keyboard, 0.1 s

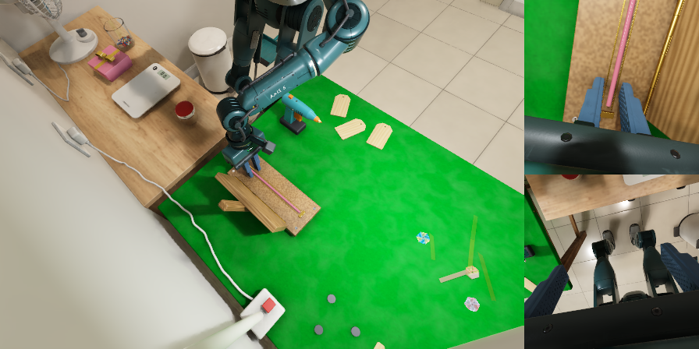R -277 349 719, 0 100 0, -71 0 71, 110. L -94 667 328, 10 98 -20, -70 -7 -71, 20. Camera 704, -9 90 42, 99 10 0

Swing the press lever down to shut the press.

L> r6 w1
